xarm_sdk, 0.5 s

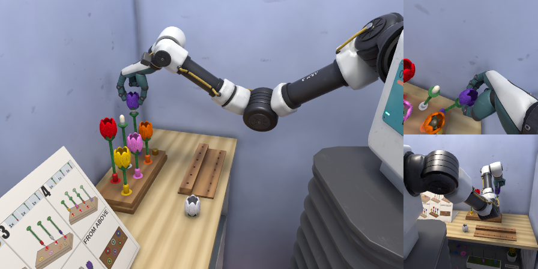R 591 -464 236, 12 -5 -99, 92 -38 13, 37, tips 15 20 124, 24 72 125, 6 72 125, -10 41 62, -21 39 56. Base. Camera 413 431 597, -4 -88 -48, -100 3 3
arm.set_servo_cartesian([590.7, -463.7, 236.5, 172.3, -0.1, 67.4])
arm.set_gripper_position(327)
arm.move_thumb(15.2, 20.1, 123.9)
arm.move_index(23.9, 71.7, 124.6)
arm.move_middle(6.4, 72.4, 124.9)
arm.move_ring(-10.1, 41.3, 61.8)
arm.move_little(-21.3, 39.4, 56.4)
base.move(0.0, 0.0, 0.0)

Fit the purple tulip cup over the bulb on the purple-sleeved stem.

arm.set_servo_cartesian([591.3, -463.5, 218.6, 172.3, -0.1, 67.4])
arm.set_gripper_position(294)
arm.move_thumb(15.2, 22.6, 123.6)
arm.move_index(23.9, 70.9, 124.5)
arm.move_middle(6.3, 71.3, 124.5)
arm.move_ring(-10.2, 41.0, 62.0)
arm.move_little(-21.0, 39.4, 56.4)
